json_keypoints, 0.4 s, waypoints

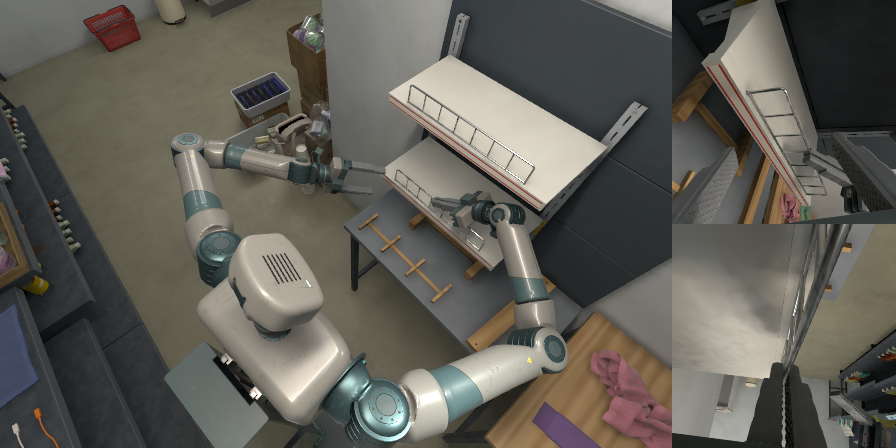R 703 21 350, 9 79 -60, -99 12 1, 4. L 619 217 374, 71 -62 -34, 26 -22 94, 100. Base. Camera 15 -234 1343, 35 38 -86, 69 -72 -4
{"right": {"points": [692.7, -74.6, 422.2, 715.1, 19.2, 349.7, 691.1, 22.0, 350.0]}, "left": {"points": [533.7, 290.6, 415.4, 634.5, 203.3, 431.0, 603.2, 229.9, 317.9]}, "base": [0.0, 0.0, 0.000]}

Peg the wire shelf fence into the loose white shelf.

{"right": {"points": [692.8, -74.9, 422.7, 730.1, 17.0, 349.9, 676.3, 23.5, 350.6]}, "left": {"points": [534.1, 290.5, 415.2, 634.9, 203.2, 430.7, 603.7, 229.8, 317.7]}}
